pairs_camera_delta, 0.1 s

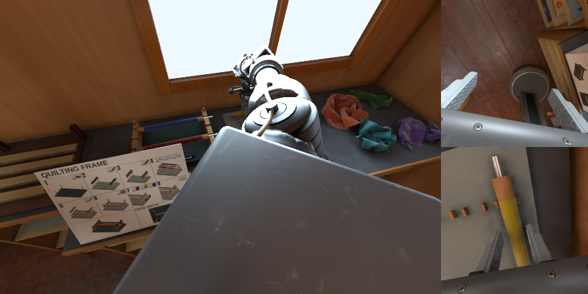R 140 -211 995, 0 61 80, -24 -77 59, 37. L -585 299 127, 0 61 80, 44 -72 55, 110. Base. Head -64 53. Camera 700, 0 -61 -80

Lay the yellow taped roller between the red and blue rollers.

R: position x=+1 y=+5 z=+8 rotation rx=+0.1 ry=+0.0 rz=+0.0 | L: position x=+0 y=+0 z=+0 | base forward=+0 left=+0 turn_left=+0.0
